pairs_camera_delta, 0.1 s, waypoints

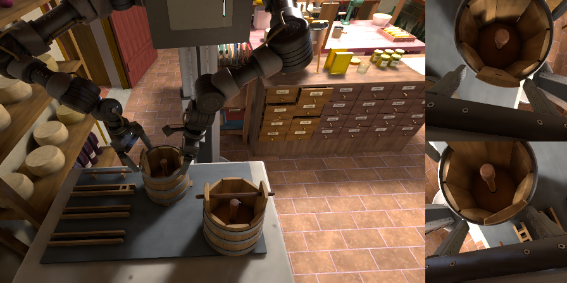R -249 56 820, 36 73 58, -23 67 -71, 102. L -103 62 809, -32 70 64, -5 -69 72, 102. Base. Camera 774, -1 -71 -70

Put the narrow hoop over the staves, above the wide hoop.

R: position x=-1 y=-1 z=+0 rotation rx=-0.1 ry=+0.1 rz=-0.4 grip=+5 | L: position x=+0 y=+0 z=-1 rotation rx=-0.3 ry=-0.1 rz=+0.6 grip=+6 | base forward=+0 left=+0 turn_left=+0.0
